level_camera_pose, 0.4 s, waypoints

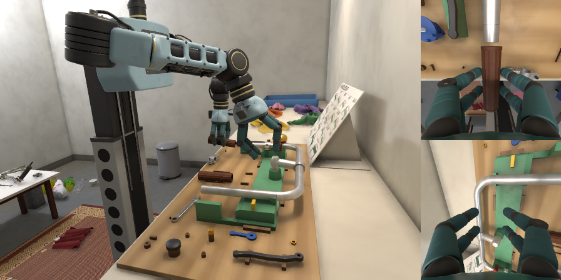R 127 202 629, 35 93 -12, -88 37 29, 39, tips 19 -28 131, 19 28 131, -19 28 131, -19 -28 131. L 25 285 1013, -5 100 1, -32 0 -95, 28, tips 19 23 131, 19 -22 131, -19 -21 131, -19 22 131. Base. Camera 364, -2 26 96, 100 6 0
R532550407535593488412537529039t500500500i500500500m500500500r500500500 L506571503495600501468500405028t500500500i500500500m500500500r500500500 B500500500

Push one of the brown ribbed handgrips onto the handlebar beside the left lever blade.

R532550407535593488412537529040r500499500 L507568503480598506468500405027i500501500m500501500r500499500
